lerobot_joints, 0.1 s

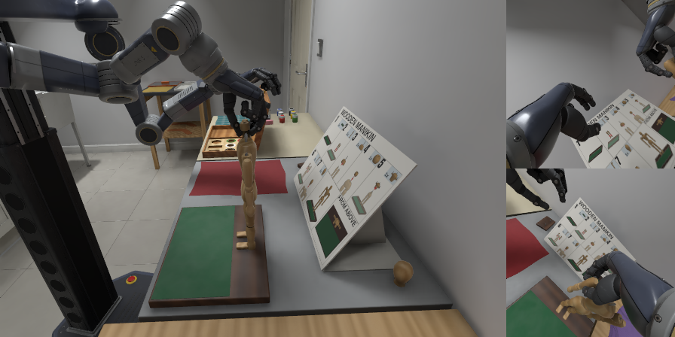R joints -58 75 67 88 -43 -86 -47, 562 -12 292, 1 2 -100, 88 48 2, 10, tips 15 33 124, 24 58 125, 6 59 125, -10 43 56, -22 42 51. L joints 40 19 -23 102 72 -47 -51, 587 205 314, 73 -38 -57, -51 26 -82, 35, tips 14 -22 124, 23 -71 125, 6 -72 125, -10 -41 66, -21 -39 60. Torso joints 647. Base. Camera 704 -576 491, -20 87 -46, 98 20 -3
{"right_j1.pos": -57.9, "right_j2.pos": 74.9, "right_j3.pos": 67.0, "right_j4.pos": 87.8, "right_j5.pos": -43.1, "right_j6.pos": -86.4, "right_j7.pos": -47.1, "right_grip.pos": 10, "right_thumb_x.pos": 14.7, "right_thumb_y.pos": 33.3, "right_thumb_z.pos": 124.3, "right_index_x.pos": 23.9, "right_index_y.pos": 57.7, "right_index_z.pos": 125.4, "right_middle_x.pos": 5.6, "right_middle_y.pos": 58.6, "right_middle_z.pos": 124.7, "right_ring_x.pos": -10.1, "right_ring_y.pos": 43.0, "right_ring_z.pos": 55.9, "right_little_x.pos": -22.1, "right_little_y.pos": 42.2, "right_little_z.pos": 50.8, "left_j1.pos": 40.0, "left_j2.pos": 18.8, "left_j3.pos": -23.3, "left_j4.pos": 101.9, "left_j5.pos": 71.6, "left_j6.pos": -47.1, "left_j7.pos": -51.4, "left_grip.pos": 36, "left_thumb_x.pos": 14.4, "left_thumb_y.pos": -22.0, "left_thumb_z.pos": 124.3, "left_index_x.pos": 23.4, "left_index_y.pos": -71.5, "left_index_z.pos": 125.3, "left_middle_x.pos": 5.9, "left_middle_y.pos": -71.5, "left_middle_z.pos": 125.2, "left_ring_x.pos": -9.9, "left_ring_y.pos": -40.5, "left_ring_z.pos": 65.9, "left_little_x.pos": -21.1, "left_little_y.pos": -39.2, "left_little_z.pos": 59.9, "t1.pos": 647.2, "forward.pos": 0.0, "left.pos": 0.0, "turn_left.pos": 0.0}

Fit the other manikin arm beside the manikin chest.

{"right_j1.pos": -57.6, "right_j2.pos": 74.6, "right_j3.pos": 67.0, "right_j4.pos": 87.3, "right_j5.pos": -43.4, "right_j6.pos": -86.4, "right_j7.pos": -46.9, "right_grip.pos": 0, "right_thumb_x.pos": 16.0, "right_thumb_y.pos": 46.5, "right_thumb_z.pos": 120.2, "right_index_x.pos": 22.2, "right_index_y.pos": 49.9, "right_index_z.pos": 122.5, "right_middle_x.pos": 5.6, "right_middle_y.pos": 53.2, "right_middle_z.pos": 122.6, "right_ring_x.pos": -10.2, "right_ring_y.pos": 42.7, "right_ring_z.pos": 55.7, "right_little_x.pos": -21.6, "right_little_y.pos": 41.8, "right_little_z.pos": 51.1, "left_j1.pos": 40.0, "left_j2.pos": 18.8, "left_j3.pos": -23.3, "left_j4.pos": 101.9, "left_j5.pos": 71.5, "left_j6.pos": -47.1, "left_j7.pos": -51.4, "left_grip.pos": 35, "left_thumb_x.pos": 14.5, "left_thumb_y.pos": -22.7, "left_thumb_z.pos": 124.3, "left_index_x.pos": 23.4, "left_index_y.pos": -70.7, "left_index_z.pos": 124.9, "left_middle_x.pos": 5.9, "left_middle_y.pos": -71.4, "left_middle_z.pos": 125.1, "left_ring_x.pos": -10.0, "left_ring_y.pos": -40.5, "left_ring_z.pos": 65.6, "left_little_x.pos": -21.7, "left_little_y.pos": -39.0, "left_little_z.pos": 59.2, "t1.pos": 647.2, "forward.pos": -0.1, "left.pos": 0.0, "turn_left.pos": 0.0}
